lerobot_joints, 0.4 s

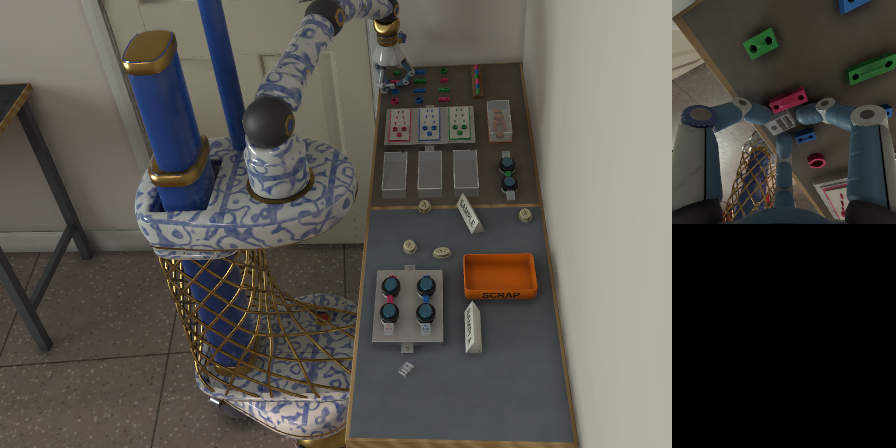R joints -74 71 -12 48 13 62 118, 283 588 761, 0 -1 -100, 59 -80 1, 30, tips 0 -23 132, 20 11 133, -19 11 133. Torso joints 500. Base. Camera 451 -1405 2035, -14 73 -67, 99 10 -11
{"j1.pos": -74.2, "j2.pos": 71.1, "j3.pos": -12.2, "j4.pos": 48.2, "j5.pos": 12.7, "j6.pos": 62.2, "j7.pos": 117.6, "grip.pos": 21, "thumb_x.pos": 0.0, "thumb_y.pos": -23.3, "thumb_z.pos": 132.5, "index_x.pos": 19.9, "index_y.pos": 11.4, "index_z.pos": 132.9, "middle_x.pos": -19.5, "middle_y.pos": 11.5, "middle_z.pos": 132.9, "t1.pos": 499.7, "forward.pos": 0.0, "left.pos": 0.0, "turn_left.pos": 0.0}

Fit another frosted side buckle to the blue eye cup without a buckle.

{"j1.pos": -74.2, "j2.pos": 71.3, "j3.pos": -12.1, "j4.pos": 48.2, "j5.pos": 12.7, "j6.pos": 61.9, "j7.pos": 117.6, "grip.pos": 14, "thumb_x.pos": 0.0, "thumb_y.pos": -18.0, "thumb_z.pos": 132.4, "index_x.pos": 14.7, "index_y.pos": 8.7, "index_z.pos": 132.7, "middle_x.pos": -14.5, "middle_y.pos": 8.5, "middle_z.pos": 132.9, "t1.pos": 499.7, "forward.pos": -0.1, "left.pos": 0.1, "turn_left.pos": 0.0}
